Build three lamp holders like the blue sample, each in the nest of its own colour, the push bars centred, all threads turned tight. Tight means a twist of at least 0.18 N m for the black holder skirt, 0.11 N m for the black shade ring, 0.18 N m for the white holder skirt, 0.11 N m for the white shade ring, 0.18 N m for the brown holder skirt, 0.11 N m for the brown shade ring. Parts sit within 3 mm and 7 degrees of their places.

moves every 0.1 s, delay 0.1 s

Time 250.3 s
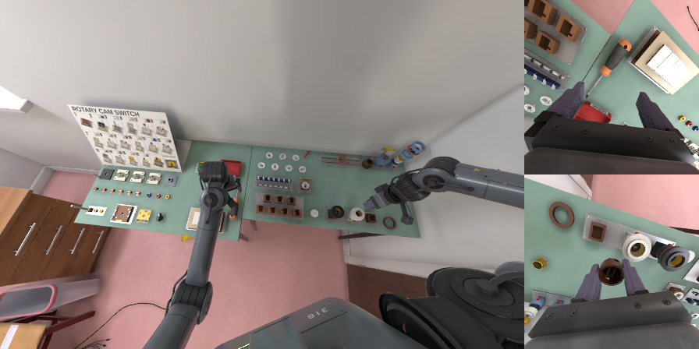C567 R612682288500600500408500461039e645556250 L461679304500600500406500467094e448649218

R518514482500494500500
R510523490500497500500
R503527496
R501525499
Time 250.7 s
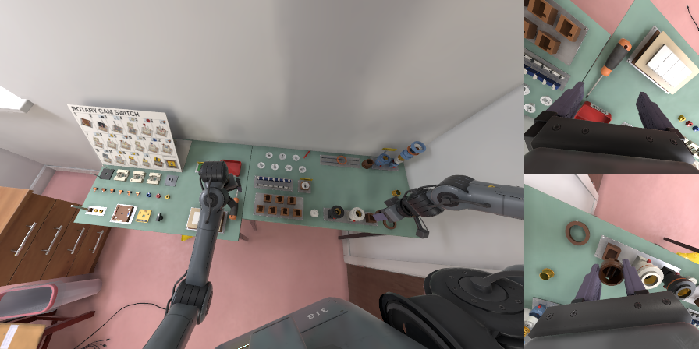C567 R619689281500600500411500453039e645557251 L461680304500600500406500467094e448649218

R501514500
R500504500
hold
hold
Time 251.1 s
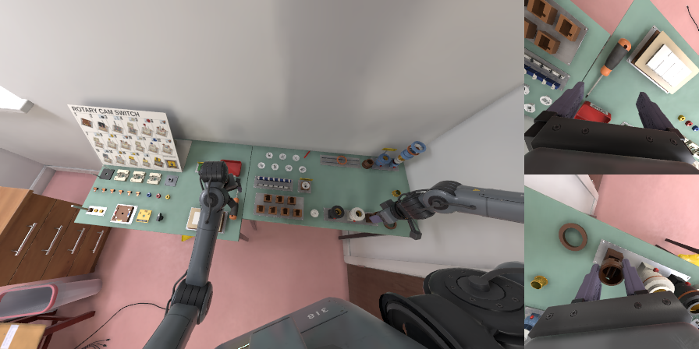C567 R619695281500600500411500454039e645560252 L461679304500600500406500467094e448649218

hold
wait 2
R500504501
R500508501500499500500
R500509500
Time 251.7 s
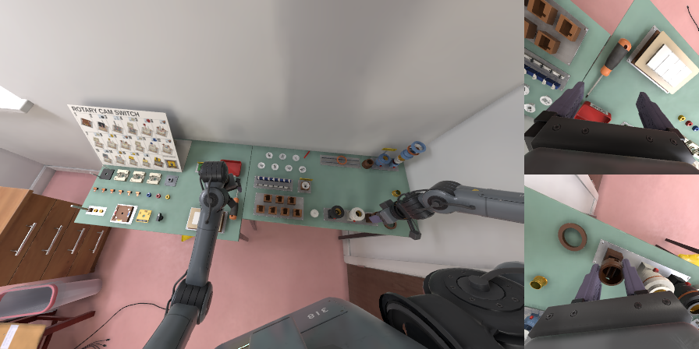C567 R619696281500600500412500453039e645562253 L461680304500600500406500467094e448649218

R500508500
R500505500
hold
hold
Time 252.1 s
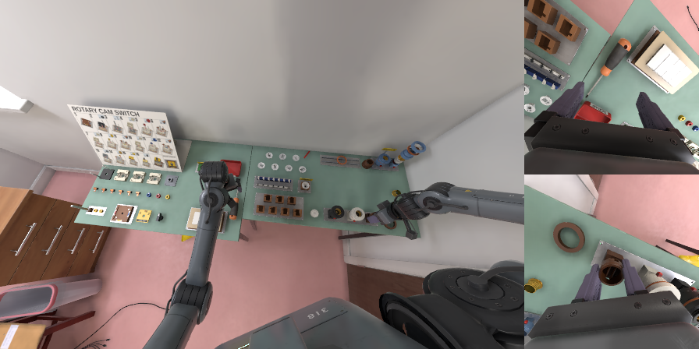C567 R619699281500600500412500453039e645564254 L461679304500600500406500467094e448649218

R500503500
R500505500500500500510
R500504500
hold
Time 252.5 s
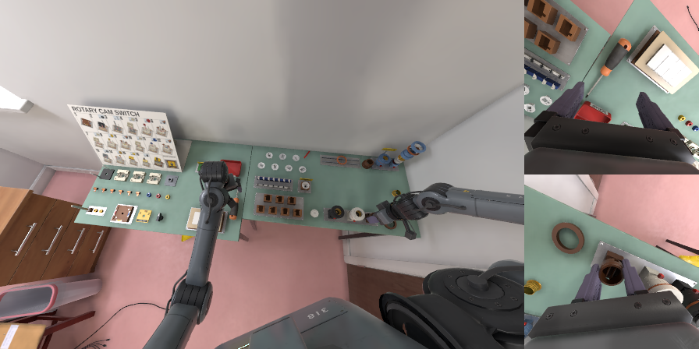C567 R619700281500600500412500453039e645565255 L461679304500600500406500467094e448649218

hold
hold
hold
hold
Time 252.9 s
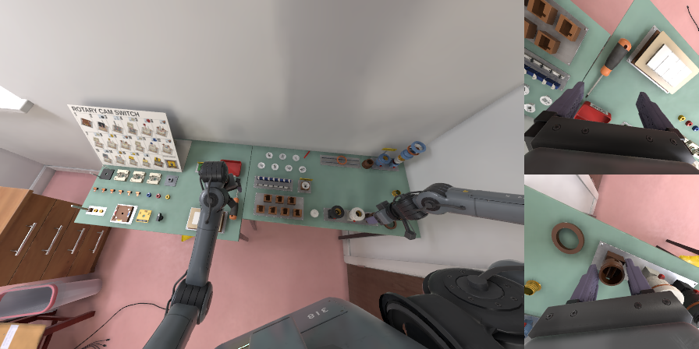C567 R619700281500600500412500453049e645565255 L461680304500600500406500467094e448649218

hold
R500487500
R500474500500500500466
R501464501
R498461502500499500500
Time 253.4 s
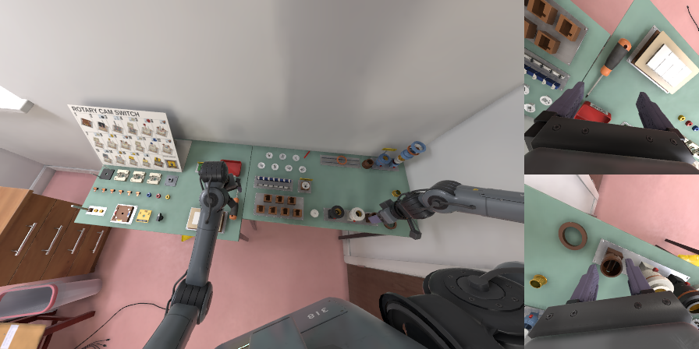C567 R619690281500600500412500453049e645557251 L461680304500600500406500467094e448649218

R492470509498493499500
R484484518496486497500
R474497528495479496500
R469505535494474495500
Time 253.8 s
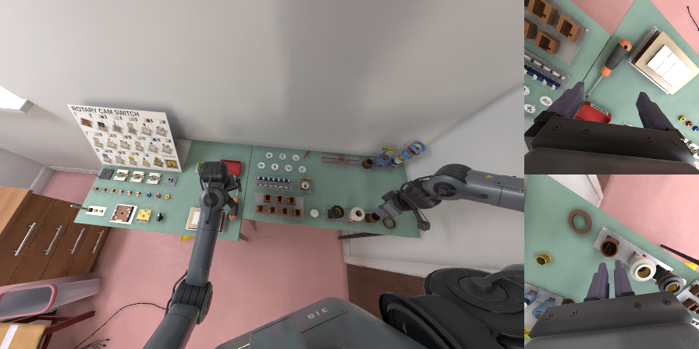C567 R612682289504600496423500436015e645559253 L461680304500600500406500467094e448649218

R467508539493471493500
R467508540494470492500
R472506533496476494500
R479505525498482495500
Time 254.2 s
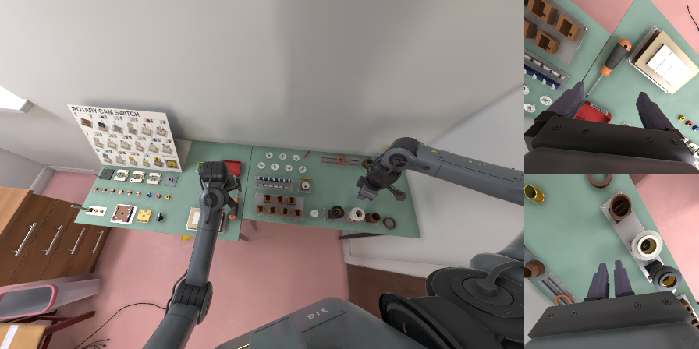C567 R601682306516598491455499411015e640581270 L463677305500600500405500468094e450646219

R483505521499484495500e479521525
R482505521498484495500e476508531
R478505527499481494500e471500537
R476505532499478493500e465500539
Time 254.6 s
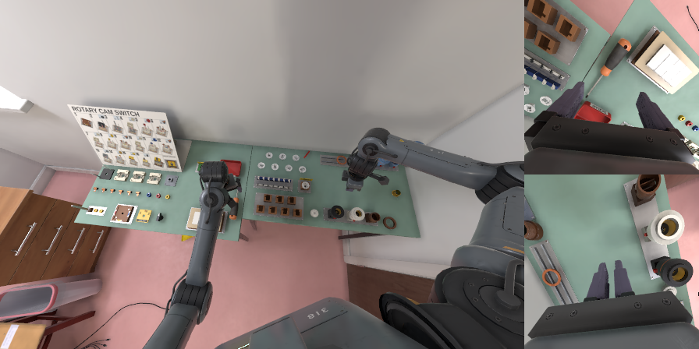C567 R590687315526597495480500402015e627589283 L461680304500600500406500467094e448649218

R472506535499475493500e459500539
R468507540500472492500e453497539
R466507544502471491500e449494537
R464506545503470491500e449495531
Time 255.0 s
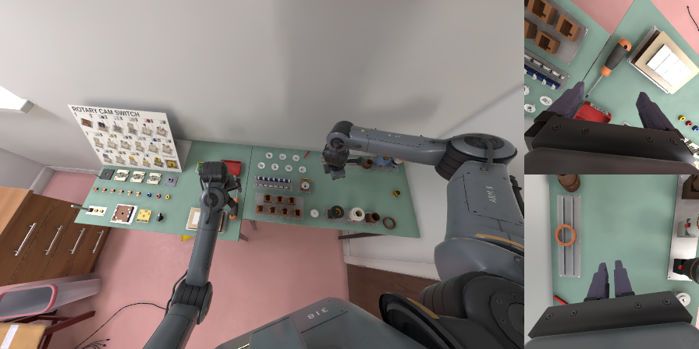C567 R577690333537593508521499402015e606588300 L461680304500600500406500467094e448649218

R464507545504469491500e453499523
R464507545505469492500e459502516
R465508542505471493500
R468508537505475494500
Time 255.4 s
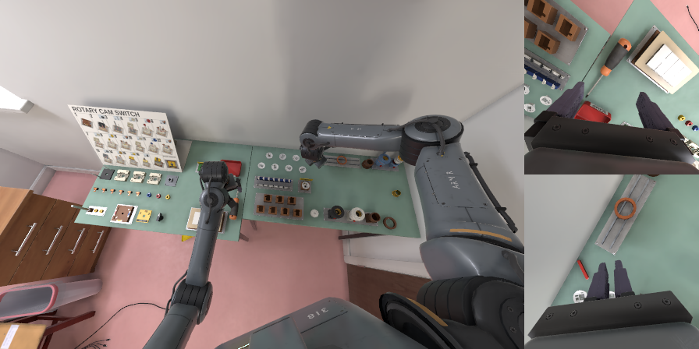C567 R561693353540586532563499422015e587589308 L461680304500600500406500467094e448649218

R475511528504480496500
R484517517503487498500
R493517508502494500500
R498510502
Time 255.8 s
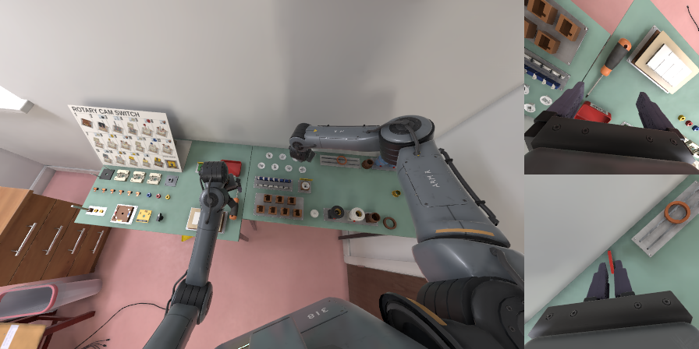C567 R557696363536583543578499437015e583589310 L463677305500600500405500468094e450646219

R500503500
hold
hold
hold
hold
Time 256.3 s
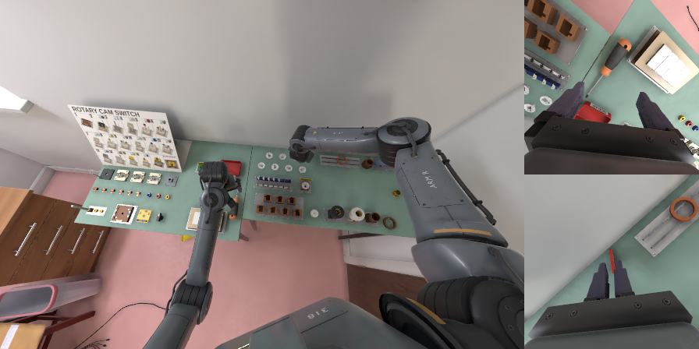C567 R557697363535583543578500437015e583589310 L463677305500600500405500468094e450646219

R501507499
R501514499
R500516499
R500514500
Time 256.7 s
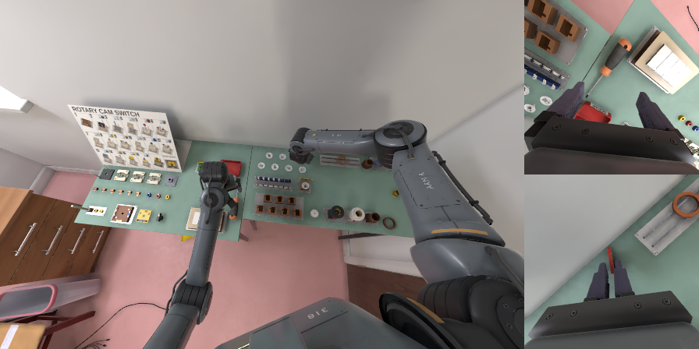C567 R557701363535583543578500437015e582592309 L463677305500600500405500468094e450646219

R500508500
hold
R500500500500499500500
R500500500500499500485
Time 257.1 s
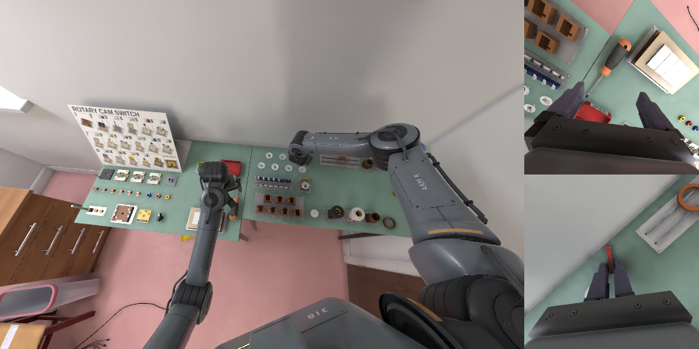C567 R554706362535583544578500438015e578596308 L461680304500600500406500467094e448649218

hold
hold
hold
hold
hold
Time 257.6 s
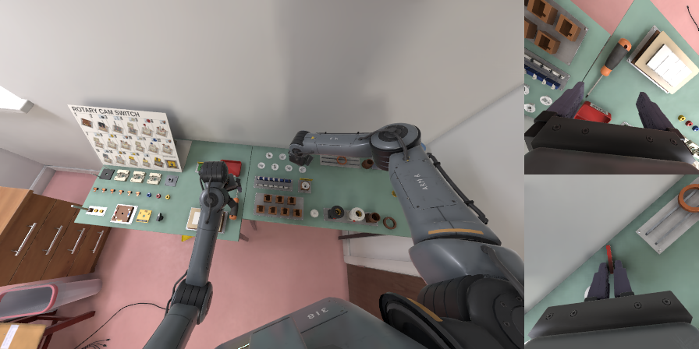C567 R554706362535583544578500438006e578596308 L461680304500600500406500467094e448649218

hold
hold
R500488500
R500474500
R501461501e512477504
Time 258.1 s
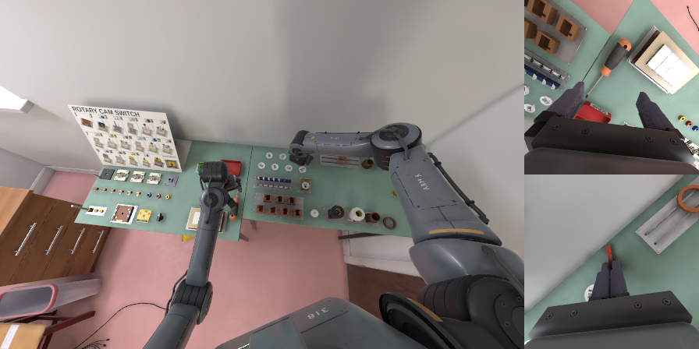C567 R553703362535583544579500438006e581593308 L461680303500600500406500467094e448649218

R501455500e513473504
R503460495
R508470489499499500500
R515483478500496499500
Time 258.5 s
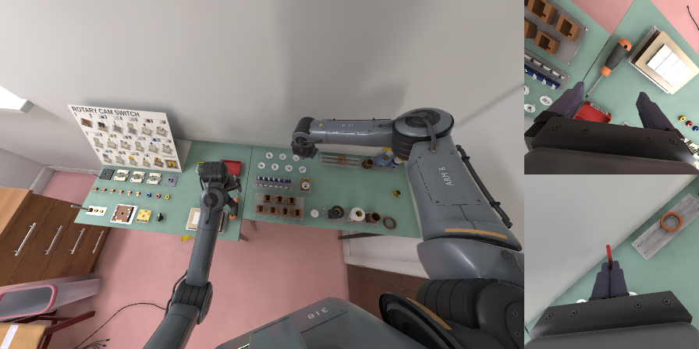C567 R558682361535583544578500438006e591580310 L463677305500600500405500468094e450647219

R521494468500495499500
R526499460500494500500
R529500457500493500500e542494481
R531500455499492500500e543492477
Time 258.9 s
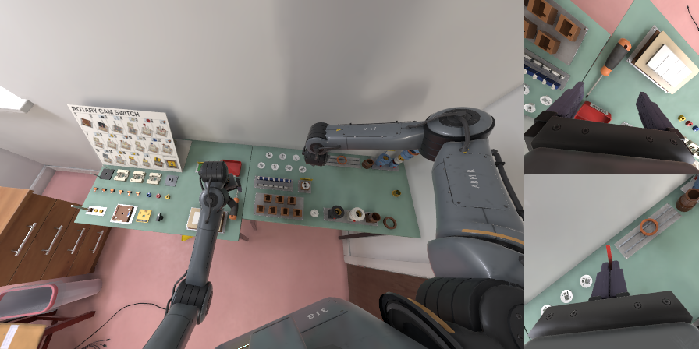C567 R563682348531583547583500444006e600581305 L461679304500600500406500467094e448649218

R530500455499492500500
R530501455500493500500
R529501455500493500500
R528500457500492500500e551498446
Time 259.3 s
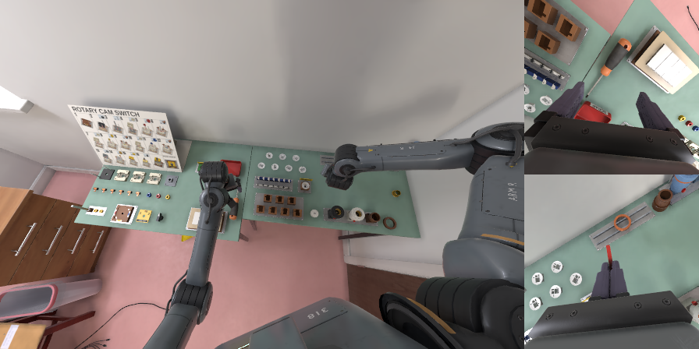C567 R580679326526583550589500455006e627576288 L463677305500600500405500468094e450646219

R526500459500493501500e551497433
R524500463500494501500e542493431
R521499468500494500500e532488439
R520499471500494500500e522487449
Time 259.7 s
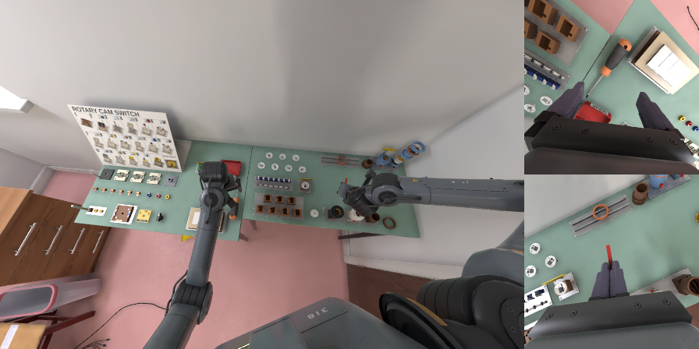C567 R589682308520583552593500464006e643576260 L461680303500600500406500467094e448649218

R522499469501494500500e514483459
R525499465501493500500e510481468
R526499463501493500500e506480479
R528499460501493500500e502479491
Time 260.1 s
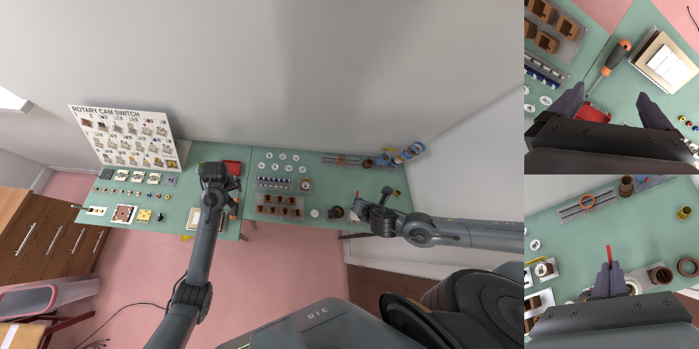C567 R599682292515583553596500473006e648568246 L461680303500600500406500467094e448650218

R529499457501492500500e500480498
R530499457501492500500e498485504
R528501460501493500500e497495510
R523505466500495500500e497503515
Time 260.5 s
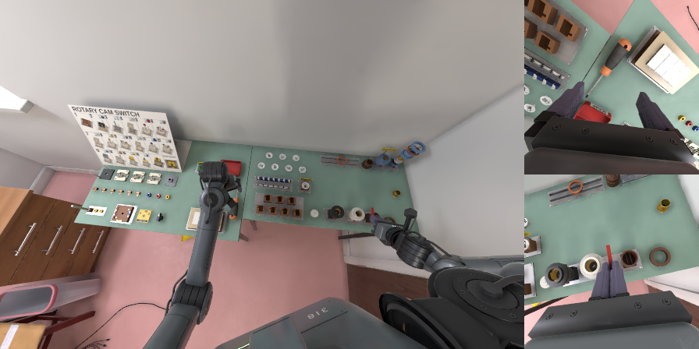C567 R614679274509583555599500484006e649558247 L463677305500600500405500468094e450646219

R516514476500496500500e498516514
R508526487e498533515
R502533495
R500533498
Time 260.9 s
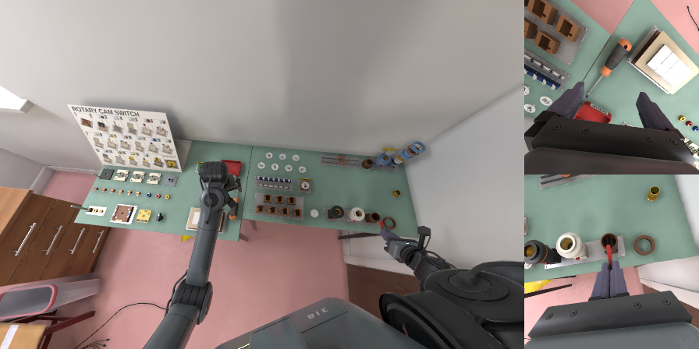C567 R620687265506583556599500489006e648570253 L463677305500600500405500468094e450647219

R500524500
R501511500
hold
R500500500
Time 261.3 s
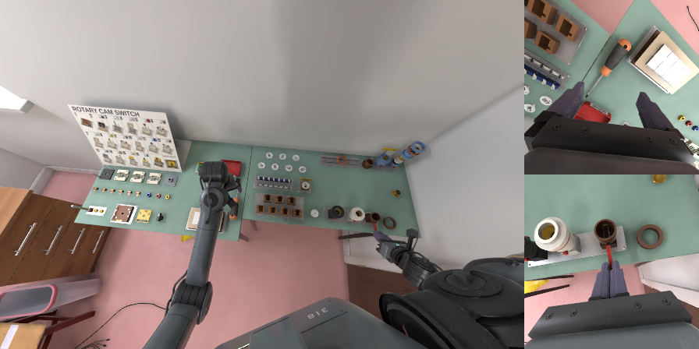C567 R617698264506583556599500489006e645579254 L461679304500600500406500467094e448649218

hold
hold
hold
hold
R500500504
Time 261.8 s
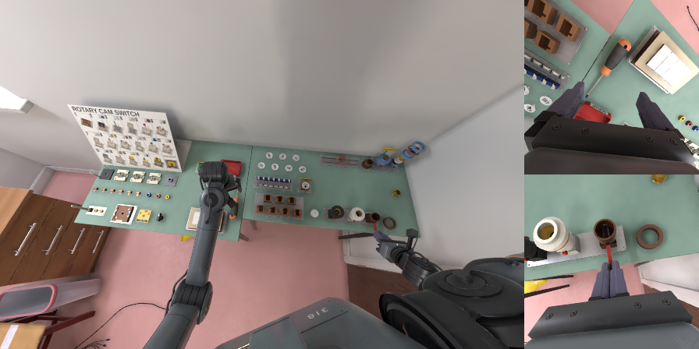C567 R617698264506583556599500489006e645579254 L461680304500600500406500467094e448649218

R500500508
R501500511500501500500
R502500512
R502500514
